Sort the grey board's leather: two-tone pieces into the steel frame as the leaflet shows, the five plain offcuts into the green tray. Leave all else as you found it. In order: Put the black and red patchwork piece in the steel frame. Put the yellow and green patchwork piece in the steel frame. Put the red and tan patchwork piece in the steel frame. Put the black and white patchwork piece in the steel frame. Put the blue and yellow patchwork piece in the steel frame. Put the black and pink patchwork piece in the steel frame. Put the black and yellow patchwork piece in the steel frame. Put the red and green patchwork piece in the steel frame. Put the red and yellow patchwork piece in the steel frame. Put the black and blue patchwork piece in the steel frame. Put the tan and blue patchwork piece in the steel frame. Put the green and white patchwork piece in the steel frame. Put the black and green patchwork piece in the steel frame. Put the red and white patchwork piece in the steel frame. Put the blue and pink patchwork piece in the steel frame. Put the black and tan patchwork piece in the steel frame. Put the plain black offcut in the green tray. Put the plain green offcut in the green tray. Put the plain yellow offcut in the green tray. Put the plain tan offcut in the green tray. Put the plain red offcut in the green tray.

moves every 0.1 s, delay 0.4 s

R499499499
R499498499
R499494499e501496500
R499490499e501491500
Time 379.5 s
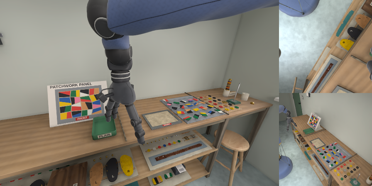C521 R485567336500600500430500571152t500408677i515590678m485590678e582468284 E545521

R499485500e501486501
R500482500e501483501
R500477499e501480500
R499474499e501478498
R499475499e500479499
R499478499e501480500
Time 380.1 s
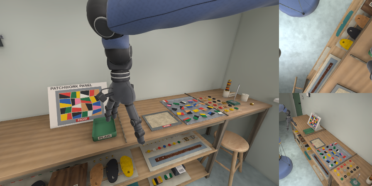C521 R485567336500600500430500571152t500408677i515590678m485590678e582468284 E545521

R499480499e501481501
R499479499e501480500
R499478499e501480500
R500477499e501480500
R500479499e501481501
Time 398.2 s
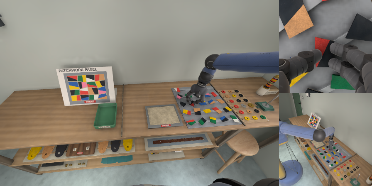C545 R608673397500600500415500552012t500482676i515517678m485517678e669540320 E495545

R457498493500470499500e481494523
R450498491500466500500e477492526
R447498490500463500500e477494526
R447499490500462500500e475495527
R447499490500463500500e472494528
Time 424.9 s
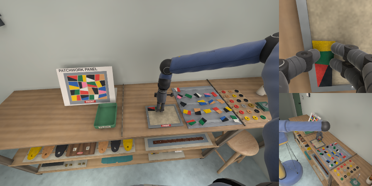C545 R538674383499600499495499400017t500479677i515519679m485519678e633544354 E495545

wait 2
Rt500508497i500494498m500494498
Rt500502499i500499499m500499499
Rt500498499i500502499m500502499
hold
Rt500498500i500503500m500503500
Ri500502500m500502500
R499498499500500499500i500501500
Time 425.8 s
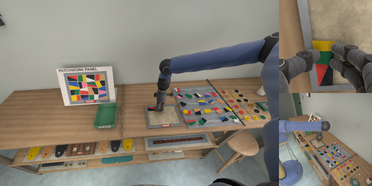C545 R537674383499600499495499400017t500479677i515519679m485519678e632544355 E495545

hold
R499494499
R501489499t500499500i500501500
R508484499500502500500
R518482498500504500500
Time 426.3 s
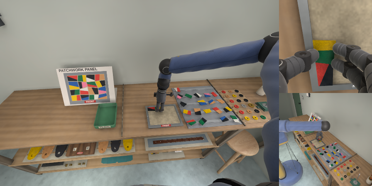C545 R537674383499600499495499400022t500477677i515522678m485522678e632544355 E495545

R534483497500508500500e532492477
R548488496500512500500e540495469
R556493497500513500500e543500464
R560497497500514499500e545503460
R561499496500514499500e543504458
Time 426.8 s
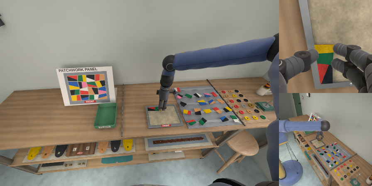C545 R543667383499600500491500400023t500476677i515522678m485522678e636541352 E495545

R561499496500514499500e539505458
R561498496500515499500e535505458
R561498496500515499500e532506458
R561499496500514499500e530507458
R561498496500514499500e527505459
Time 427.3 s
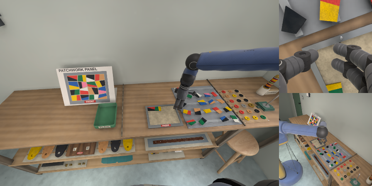C545 R575665382499600500465500406023t500476677i515522678m485522678e659540331 E495545

R561499496500515499500
R560499496500515499500
R561499496500515499500
R561498497500514499500
R558498497500513499500
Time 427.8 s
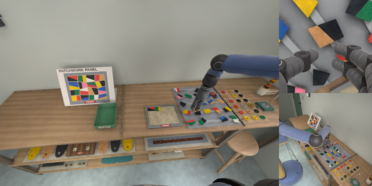C545 R609666380499600500441499419024t500476677i515522678m485522678e677543308 E495545

R553498496501512499500e510504473
R539498497501510499500e507501481
R523498498500506499500
R510498499
R502498499500501499500
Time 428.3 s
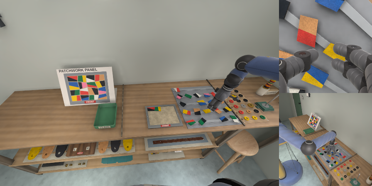C545 R641666379499600500422499438024t500476677i515522678m485522678e686548288 E495545

hold
R498498499
hold
hold
hold
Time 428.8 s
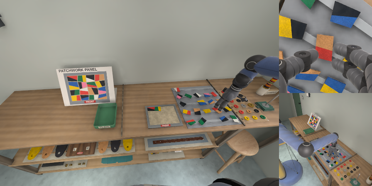C545 R651665378500600500417500445024t500476677i515522678m485522678e688548282 E495545

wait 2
R499504499500499500500
R499510499
R499513500
R499512500
R500509499
R500505498
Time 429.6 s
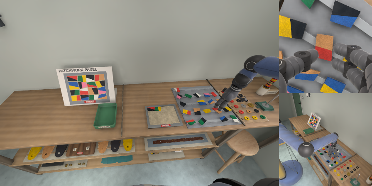C545 R651666378500600500417500444024t500476677i515522678m485522678e688548283 E495545

hold
hold
Rt500505500i500496500m500497500
Ri500495500m500496500
Rt500505500
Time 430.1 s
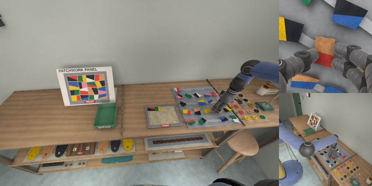C545 R651673378500600500417500444024t500476677i515522678m485522678e688549284 E495545

Rt500505500i500499500m500501500
Rt500501500i500499500m500500501
Rt500505498i500496499m500497499
Rt500508496i500493497m500494498
Rt500510496i500492497m500492497
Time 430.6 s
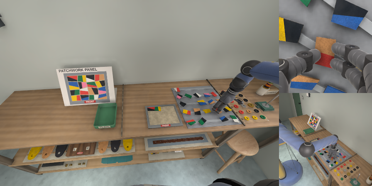C545 R651673378500600500417500444017t500480677i515519678m485519678e688549284 E495545

Ri500492497
hold
hold
hold
hold
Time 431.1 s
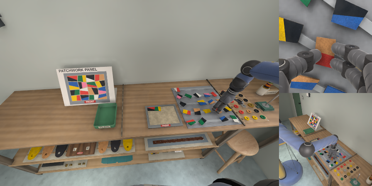C545 R651673378500600500417500444016t500481677i515519678m485520678e688549284 E495545

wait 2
R500492499
R498486499500499500500
R491488499500497500500
R480495501500493500500
R464498503500487500500e492495520
R449498504500482499500e490493527
R441498504500479499500e487494532
R437499503500477500500e484495535
R436498504500476500500e481495538
